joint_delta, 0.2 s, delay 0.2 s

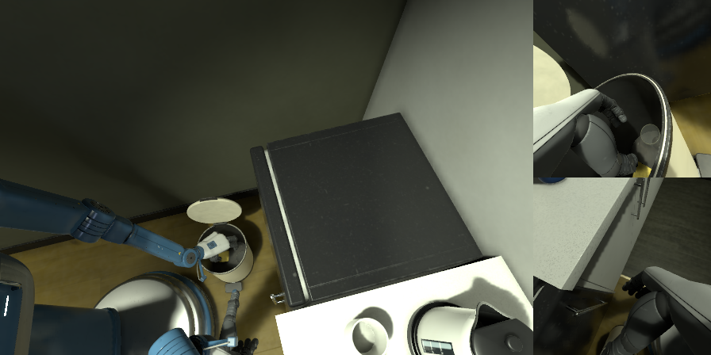R joints 2 12 -30 125 1 -104 132, 554 -68 807, 37 59 -72, 6 -79 -61, 136, tips 21 -16 175, 30 148 177, 6 149 178, -18 150 173, -40 147 146. L joints 5 12 -49 36 -64 -33 133, 460 279 253, 11 1 -99, -90 -43 -10, 72, tips 21 -20 176, 34 -113 178, 9 -113 178, -14 -57 94, -30 -55 85. Torso joints 431. Camera 670 -101 1722, 5 45 -89, 97 -23 -6

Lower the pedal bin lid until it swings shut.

R500500500499500500500500t500500500i500500500m500500500r500500500l500500500 L422583543752653432300503t500502500i500497500m500497500r500500500l500499500
